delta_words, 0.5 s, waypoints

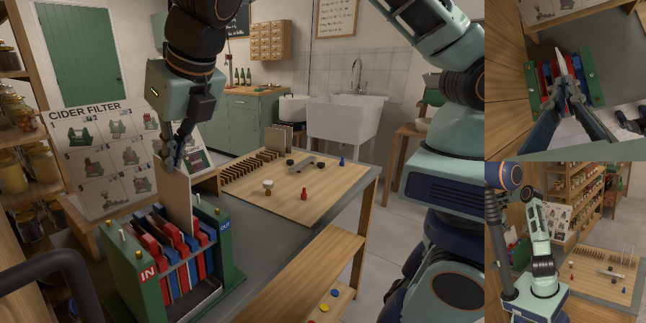R -135 172 434, -35 87 35, 70 -1 71, 3. Base. Camera 486, -2 38 93, 100 4 0

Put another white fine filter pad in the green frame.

R left 11 down 60 away 10 tipnear 4 tipright 4 close 3
